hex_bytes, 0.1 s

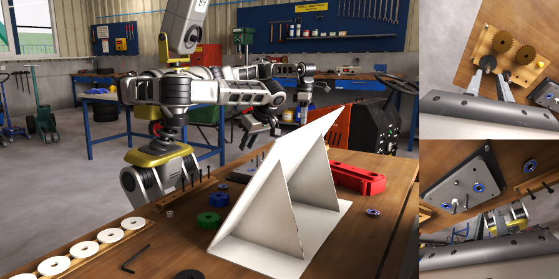R 114 300 1081, -32 85 41, -79 0 -61, 24. L 384 289 1410, 0 100 0, -36 0 -93, 32. Base. Camera 412, 0 25 97, 100 2 0

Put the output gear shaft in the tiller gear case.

8169277DC804893805C8C8057FF819800800800B5C800800800
